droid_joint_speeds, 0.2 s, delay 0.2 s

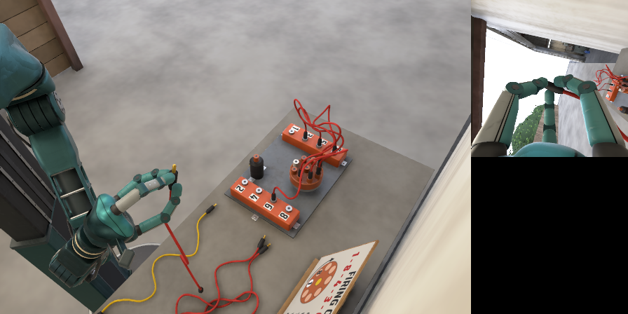R joints 74 33 112 116 -48 161, 393 -307 665, 89 42 18, 1 38 -93, 14, tips 0 -12 153, 15 9 153, -15 9 152. Torso joints 814. Base. Camera 493 -705 1180, 4 64 -77, 99 -15 -8

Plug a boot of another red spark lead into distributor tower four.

[0.00, 0.00, 0.00, 0.00, 0.00, 0.00, 1.00, 0.000, 0.000, 0.000, 0.000, 0.000, 0.000, 0.000, 0.000, 0.000, 0.000, 0.000, 0.000, 0.00]
